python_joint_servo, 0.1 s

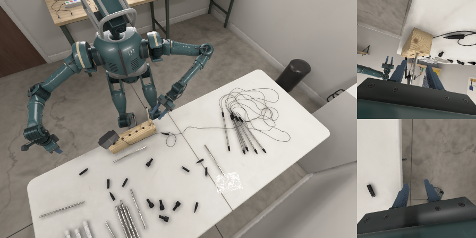R joints 59 61 -47 81 -111 104 70, 488 -464 825, 0 -7 -100, -85 -52 4, 40. L joints 95 71 -114 127 88 -12 -10, 432 125 859, 44 -76 -47, 87 50 1, 50. Torso joints 270. Base. Camera 975 74 1770, -46 17 -87, 27 96 4
right.servo_j([1.031, 1.062, -0.816, 1.409, -1.946, 1.810, 1.216])
right.gripper.move(0.040)
left.servo_j([1.653, 1.231, -1.996, 2.219, 1.528, -0.202, -0.169])
left.gripper.move(0.050)
torso.move(0.270)
base.move(0.000, 0.000, 0.000)

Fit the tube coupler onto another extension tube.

right.servo_j([1.055, 1.040, -0.857, 1.309, -2.097, 1.806, 1.387])
